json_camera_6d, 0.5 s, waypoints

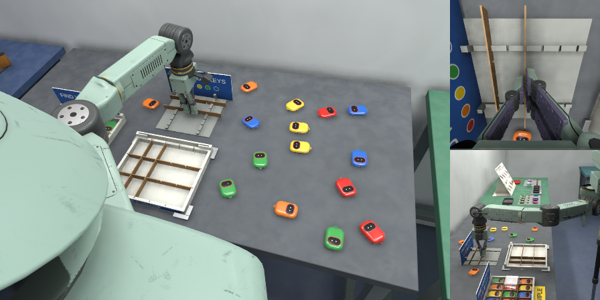R -107 -133 1071, 9 65 76, -31 74 -60, 2. Base. Camera 736, -9 -65 -75
{"arm": {"position": [-0.107, -0.133, 1.071], "rotation": [0.947, 0.178, -0.267, -0.308, 0.739, -0.599], "gripper": 0.002}, "base": [0.000, 0.000, 0.000]}

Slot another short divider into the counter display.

{"arm": {"position": [-0.108, -0.139, 1.064], "rotation": [0.947, 0.179, -0.266, -0.307, 0.739, -0.599], "gripper": 0.001}, "base": [0.000, 0.000, 0.000]}
